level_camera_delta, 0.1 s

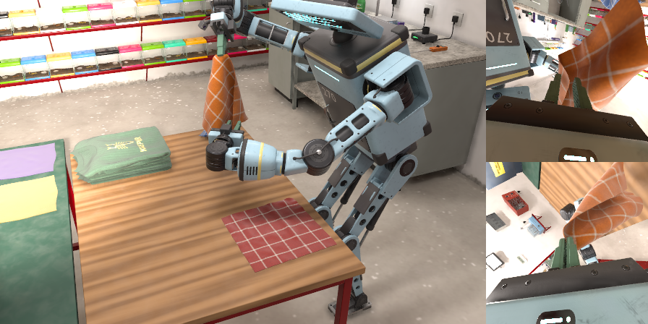R -80 446 1480, -5 68 -73, 28 71 65, 3. L -43 680 1425, 24 -7 97, -97 1 24, 24. Base. Camera 1693, -1 50 86, 100 2 0

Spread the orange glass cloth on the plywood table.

R500500500500500500502 L505500511500500500498 B500500500
